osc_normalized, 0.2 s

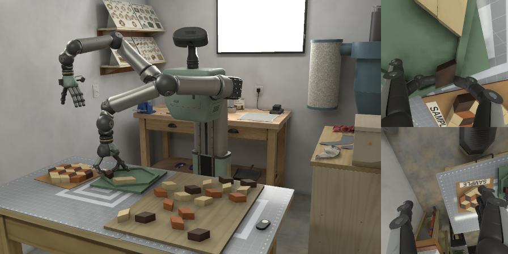R 445 -534 1273, 0 0 -100, 0 100 0, 126, tips 0 -75 145, 23 74 147, 0 74 147, -23 74 147. L 566 -128 997, 0 0 -100, 96 -27 0, 30, tips 0 25 129, 23 -87 141, 0 -22 130, -23 -90 139. Base. Camera 1565 1071 1570, -79 -57 -23, -58 81 -2

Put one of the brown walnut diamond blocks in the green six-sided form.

[0.000, 0.000, 0.000, 0.000, 0.000, 0.000, -1.00, 0.000, 0.000, 0.000, 0.000, 0.000, 0.000, 0.000, 0.000, 0.000, 0.000, 0.000, 0.000, -0.009, 0.013, 0.057, 0.002, 0.002, 0.020, 0.47, 0.000, 0.010, 0.000, 0.000, 0.000, 0.000, 0.000, -0.009, 0.000, 0.000, 0.000, 0.000, 0.000, 0.000, 0.000]
